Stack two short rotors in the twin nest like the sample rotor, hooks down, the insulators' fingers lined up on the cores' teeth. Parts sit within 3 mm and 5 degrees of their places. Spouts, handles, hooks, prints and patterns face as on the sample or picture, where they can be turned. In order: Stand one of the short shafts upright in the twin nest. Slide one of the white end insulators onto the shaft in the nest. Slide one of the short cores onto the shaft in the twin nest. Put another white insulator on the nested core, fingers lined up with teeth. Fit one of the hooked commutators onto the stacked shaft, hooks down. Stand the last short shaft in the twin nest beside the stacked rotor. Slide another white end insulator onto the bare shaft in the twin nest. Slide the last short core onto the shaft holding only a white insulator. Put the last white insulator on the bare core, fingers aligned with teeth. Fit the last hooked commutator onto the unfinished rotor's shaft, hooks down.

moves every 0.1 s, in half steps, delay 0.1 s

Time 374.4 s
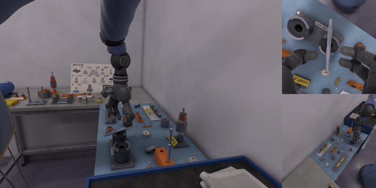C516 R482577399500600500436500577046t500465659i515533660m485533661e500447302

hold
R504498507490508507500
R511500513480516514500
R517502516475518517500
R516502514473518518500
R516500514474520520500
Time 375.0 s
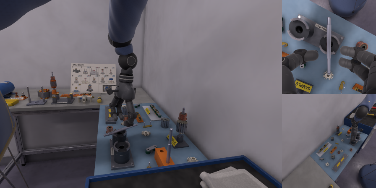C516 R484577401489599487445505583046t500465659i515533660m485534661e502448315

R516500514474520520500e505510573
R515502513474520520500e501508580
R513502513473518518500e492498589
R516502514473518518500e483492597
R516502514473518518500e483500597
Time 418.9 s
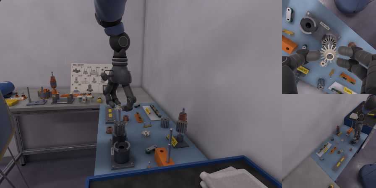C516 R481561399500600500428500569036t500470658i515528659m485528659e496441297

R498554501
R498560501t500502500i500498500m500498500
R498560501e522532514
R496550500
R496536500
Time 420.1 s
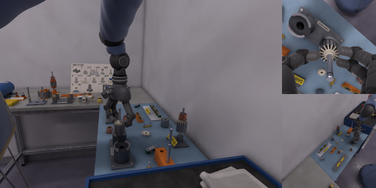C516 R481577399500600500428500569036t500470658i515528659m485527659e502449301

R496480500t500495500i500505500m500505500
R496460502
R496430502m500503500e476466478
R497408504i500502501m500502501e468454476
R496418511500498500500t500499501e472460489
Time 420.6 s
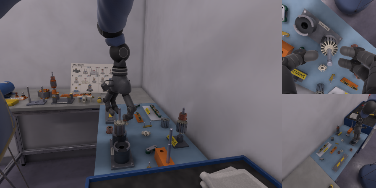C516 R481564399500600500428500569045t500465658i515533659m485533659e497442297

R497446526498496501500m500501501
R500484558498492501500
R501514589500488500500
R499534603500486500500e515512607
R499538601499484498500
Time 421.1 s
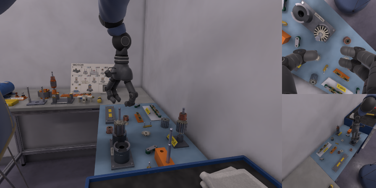C516 R481561416499600499422500563047t500464659i515534660m485533660e497439314

R497542597501484497500
R499548597502486499500
R500552596502486499500e510534598
R499556594502484499500e505534596
R499558592502484499500e502538595
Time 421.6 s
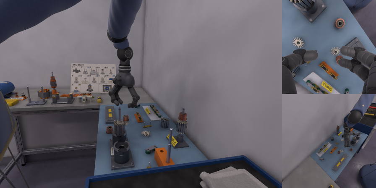C516 R482574441500600499414500551047t500464659i515534660m485533660e499446343

R497560589502486499500e502544590
R499558579504488498500e501544580
R500554567504488498500e500542567
R499540547
R499526530
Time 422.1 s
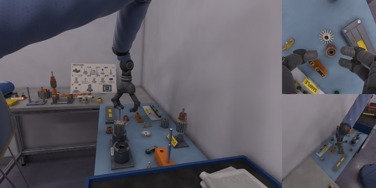C516 R482589460500600499409500542047t500464659i515534660m485533660e498456363

R498510514
hold
hold
R498498501500498500500
hold
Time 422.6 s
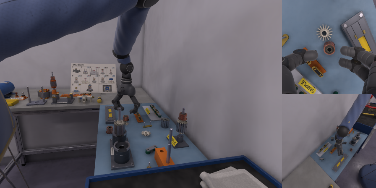C516 R482591462500600500409500541047t500464659i515534660m485533660e498457365

hold
R497512499t500504500i500496500m500496500
R497528499i500495500m500495500
R498542501
R498546501t500503499i500499500m500499500
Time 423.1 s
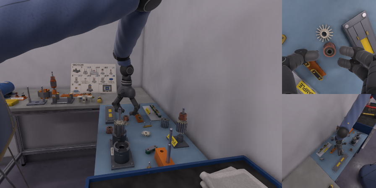C516 R482596462500600500409500541040t500468659i515529660m485529660e499461366

R497540499t500509497i500495498m500495498e508526512
R497526499t500502499i500498500m500498499
Rt500506498i500494498m500494498
Rt500497501i500502501m500502501
R498498501
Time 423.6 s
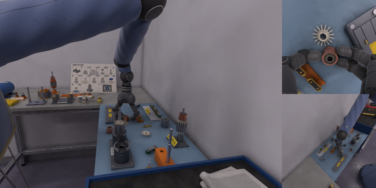C516 R482602462500600500409500541029t500474657i515525658m485525659e500464367

Rt500496502
Rt500504501i500496501m500496501
Rt500506501i500496501
Rt500506500i500495500
Rt500501500i500495500
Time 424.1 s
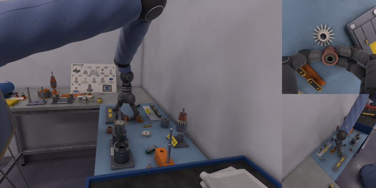C516 R482603462500600500409500541027t500475659i515524660m485525661e500464367

Rt500498499i500499499m500499499
Rt500507496i500493497m500492497
Rt500516491i500487493m500486493
Rt500516492
Rt500517492i500486494m500485494
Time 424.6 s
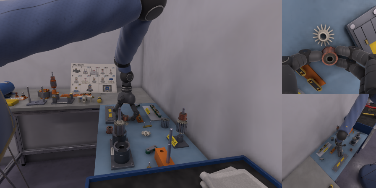C516 R482603462500600500409500541025t500475658i515523660m485523660e500464367

hold
Rm500485493
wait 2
R497480499
R497460495500502500500
R499438476500506500500t500517491i500485492m500484492
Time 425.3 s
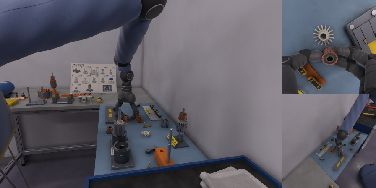C516 R482599461500600500409500542025t500476658i515523660m485524661e500462366

R499426453499510498500t500516492i500486493e499454443
R500422437500514500500t500518490i500484492m500483491e500450427
R499422431500514500500t500520488i500482490m500481490
R502424428498514501500t500522487i500480489m500479489
R503430425498512501500
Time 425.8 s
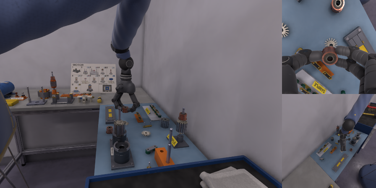C516 R483579445500600501414500552025t500476658i515523660m485523661e500450346

R503432425498512501500
R501430421498514501500e491462413
R500432420498514501500e487462410
R500436420498514501500
R501440417497514499500
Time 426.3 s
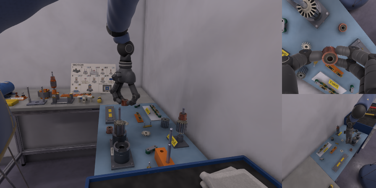C516 R484562424500600501421499562025t500476658i515523660m485523661e498440321

R503444416497512499500
R501454421498512501500e484486414
R501468430498510501500e485492425
R499484449
R500496469498502501500
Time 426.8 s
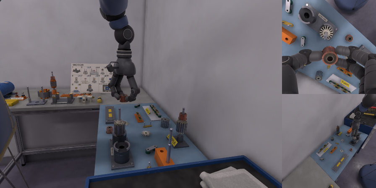C516 R485552405500600501427500569025t500476658i515523660m485523661e494437299

R499500485
hold
hold
hold
hold
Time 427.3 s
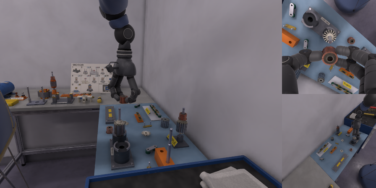C516 R485553403500600500428500569025t500476658i515523660m485523661e494438297

R490500494
R482504486
R481506485
R482508486503500501500
R487508491
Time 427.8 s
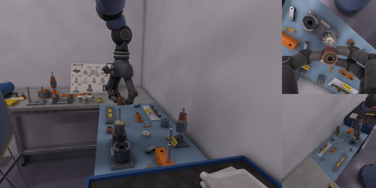C516 R482555400500600501428499569025t500476658i515523660m485523661e494439294

R490510494
R495512498500498500500
R496516502
R496522502e509512500
R496530502e513516503
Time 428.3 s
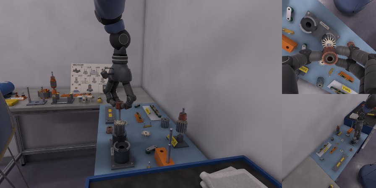C516 R481559399500600502427499568025t500476658i515523660m485523661e496441294

R498534501e514520502
R498532501e514522502
R497518499e511516499
R496510500e507512496
Re505510497
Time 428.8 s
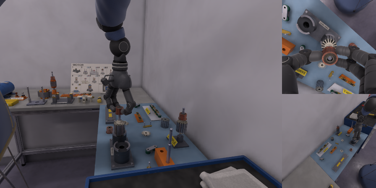C516 R481564399500600502427498568025t500475658i515523660m485524660e498444296

hold
Rt500517491i500485493m500484493
R497508499t500506497i500494498m500494498
R497506499t500499500i500501500m500501500
R498502501t500498500i500502500m500502500
R498496501t500496500i500504500m500504500
R496482500
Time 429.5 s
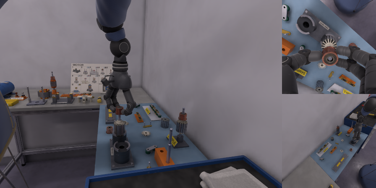C516 R481565399499600502427498568030t500473658i515525660m485525660e498444296

R496470500497500499500
R496466500i500502500
R498470501497500499500t500500501i500501500
R500482500
hold
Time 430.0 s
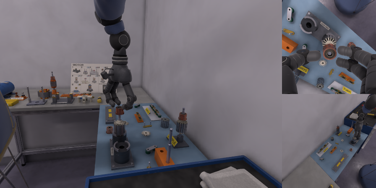C516 R481558399500600500427500568034t500471658i515527660m485527660e495440295

hold
hold
Rt500505500i500496500m500495500
Rt500512500i500488500m500488500
Rt500505500i500495500m500495500
Rt500504498i500496498m500496498
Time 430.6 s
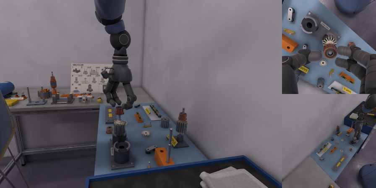C516 R481558399500600500427500568020t500478659i515521660m485521661e496441295

Rt500499500i500497500m500496500
Rt500501500i500495500m500495500
Rt500502501
Rt500504500
Rt500506497i500496498m500495498
